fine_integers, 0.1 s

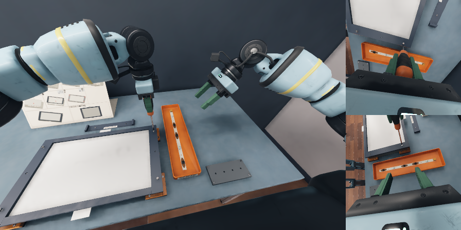R 521 -190 214, 1 65 -76, 100 0 1, 62. L 529 15 208, 0 -1 -100, 100 3 0, 29. Base. Head -10 45. Camera 181 -14 493, 70 -13 -70, -18 -98 0
52130,-18971,21384,-18144,-18189,-6723,6162,52912,1509,20783,21792,22559,-65,2911,0,0,0,-1780,7802

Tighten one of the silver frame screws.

52132,-18977,21378,-18116,-18194,-6706,6162,52930,1607,20383,21794,22561,-64,33,-6,8,0,-1777,7802
